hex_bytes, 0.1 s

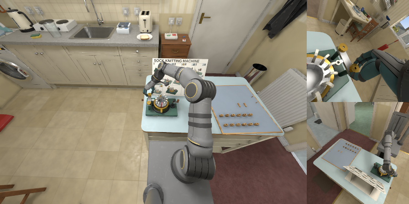R -29 574 485, 0 100 0, -93 0 -36, 21, tips 12 23 104, 20 57 105, 6 56 105. Base. Camera 699, 0 81 58, 100 0 0

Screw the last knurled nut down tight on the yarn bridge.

8047FF800805801A88EC0800800800800800800800800800800800800
